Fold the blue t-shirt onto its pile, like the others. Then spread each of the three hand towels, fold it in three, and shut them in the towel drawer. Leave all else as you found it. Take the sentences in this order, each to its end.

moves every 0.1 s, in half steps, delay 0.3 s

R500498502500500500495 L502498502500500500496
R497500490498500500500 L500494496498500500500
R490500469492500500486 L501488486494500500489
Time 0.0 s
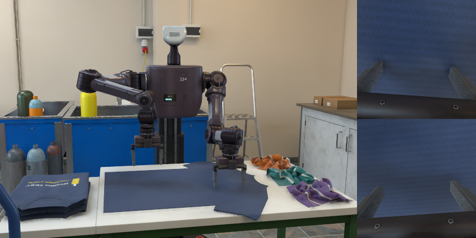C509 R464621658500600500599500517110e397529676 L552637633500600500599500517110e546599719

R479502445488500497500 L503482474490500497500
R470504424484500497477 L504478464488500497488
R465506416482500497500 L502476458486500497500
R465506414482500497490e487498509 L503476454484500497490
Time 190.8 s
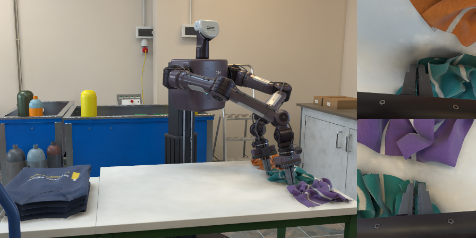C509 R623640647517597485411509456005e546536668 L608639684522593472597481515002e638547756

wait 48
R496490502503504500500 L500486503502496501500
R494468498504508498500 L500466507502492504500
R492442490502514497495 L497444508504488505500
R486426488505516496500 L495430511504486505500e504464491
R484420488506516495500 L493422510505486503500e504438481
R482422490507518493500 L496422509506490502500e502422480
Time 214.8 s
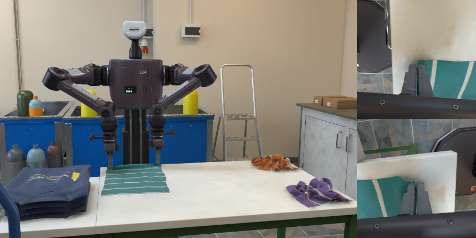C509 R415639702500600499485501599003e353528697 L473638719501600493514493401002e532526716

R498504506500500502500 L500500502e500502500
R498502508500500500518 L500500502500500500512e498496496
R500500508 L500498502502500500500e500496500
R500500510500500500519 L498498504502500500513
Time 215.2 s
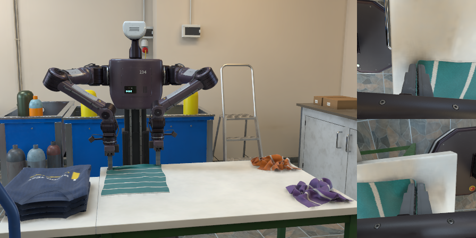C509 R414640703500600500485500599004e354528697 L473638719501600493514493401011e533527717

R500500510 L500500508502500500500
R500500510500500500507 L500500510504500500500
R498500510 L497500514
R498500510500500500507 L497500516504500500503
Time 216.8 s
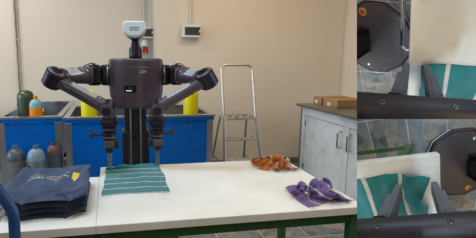C509 R414634708500600500485500599044e351525699 L472636726500600500514500401033e534526718

R500484506 L502474492
R500490504 L502484496
L500492498
R500498502
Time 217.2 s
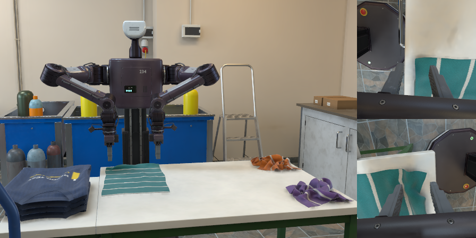C509 R413628709500600500485500599044e350522699 L472628723500600500514500401041e536521719

hold
hold
R502510500500500500497 L498510498e492500496
R502520498498500500495e514510493 L496522490498500500497
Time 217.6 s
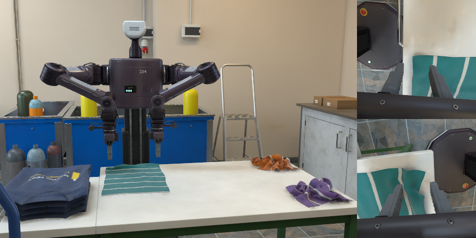C509 R413627709500600500485500599044e349522699 L472627722500600500514500401041e536520719

R504532494e516514491 L497532482
R506536492e514516493 L495536480
R502530496 L497530486
R502518498 L496518492498500500500
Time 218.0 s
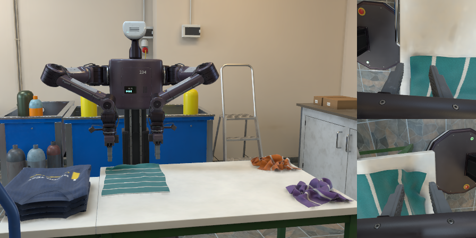C509 R414631708500600499485501599039e351524698 L472631719500600500514500401041e534522718

R502512502 L498514498
R502512504 L500514502
R500516502 L500516502
R500520500 L500518500
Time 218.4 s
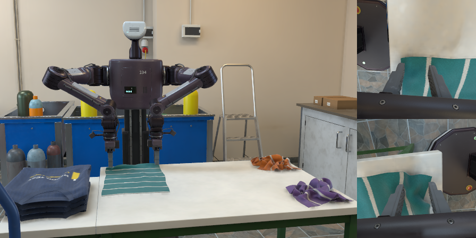C509 R414636708500600500485501599039e353527697 L471637717500600499514499401038e532526716

R500516500 L500516502
R500510502 L500510502
R500504502500500500497
hold
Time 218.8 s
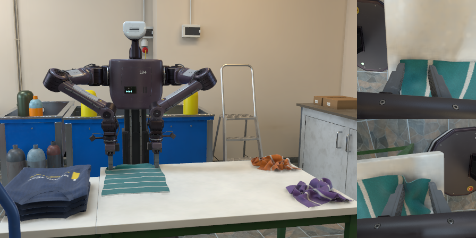C509 R414640707500600499485501599039e354529697 L471640717500600499514499401038e532528716

hold
R500504502500500500509
hold
hold
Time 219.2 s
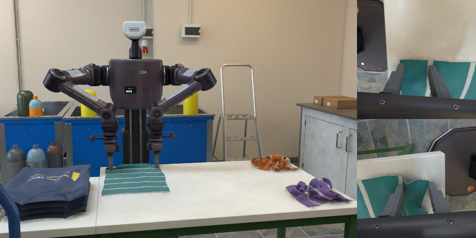C509 R414640707500600499485501599036e354529697 L471640717500600499514499401038e532528716

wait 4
R500504502498500500495 L502506502498498500494
R500504502496500500490 L502506500498498500490
R500504500 L502506498500500500500
R500504498498500500490 L502506496500500500490
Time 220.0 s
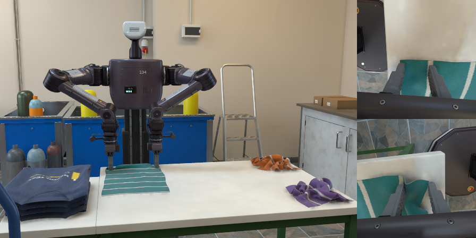C509 R414640707500600499485501599038e354529697 L471640717500600499514499401038e532528716

R500504496 L502506494498500500494
R502504494498500500490 L502506494498500500490
R502504492 L502506492
R500504494498502500490 L502506492498500500490
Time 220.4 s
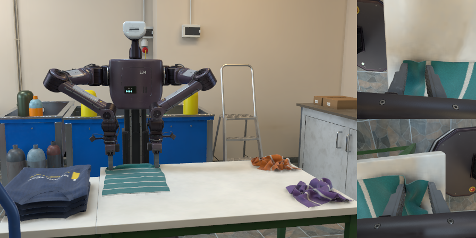C509 R414640707500600497485503599028e354529697 L471640716500600500515500401028e532528716

R500504494498502500490 L502506494
R500504496498500500491 L502506494498500500491
R500504494496500500500 L502506494
R500504494496500500495 L504506494496498500490
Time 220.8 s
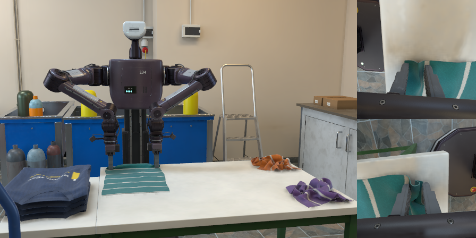C509 R415640706500600497486503599018e354529697 L471640715500600500514500401019e532528716

R500504494496500500500 L504506492
R500504496496500500495
R500504498496500500495 L502506496498500498495
hold
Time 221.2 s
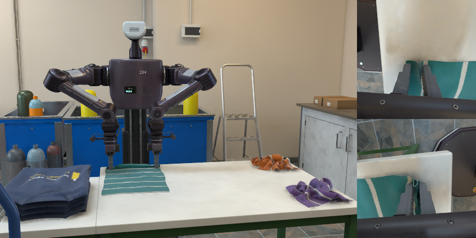C509 R415640705501600495485505599010e354529697 L471640714500600498515498401015e532528716

hold
hold
hold
hold
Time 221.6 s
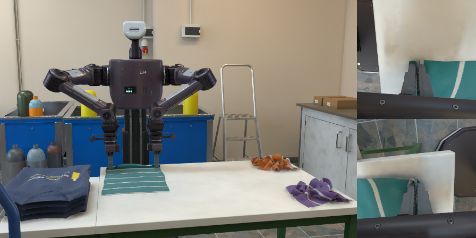C509 R415640704501600493485507599003e354529697 L471640713501600498515498401003e531528716

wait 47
R500498498502500500500 L502498498502500500500
R500488494504500500500 L502490494
R502476488508500500500 L502478488504500502500
R503468486510500502500 L503468486506500502500
R503468486510500502500 L505466484506500500500e502474502
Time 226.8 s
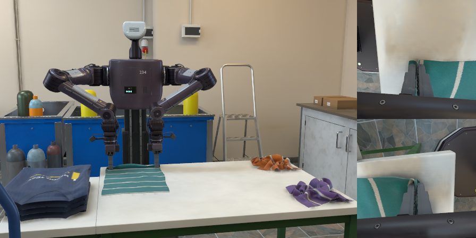C509 R415639703501600494485506599003e353529697 L472639712501600499515499401003e532527716

R505470482510500502500e506476498 L505468482506500500500e498474500
R503472480510500502500 L503470480506500500500
R505472478510500500500 L503472478506500502500
R505474478510500500500 L505474476508500502500
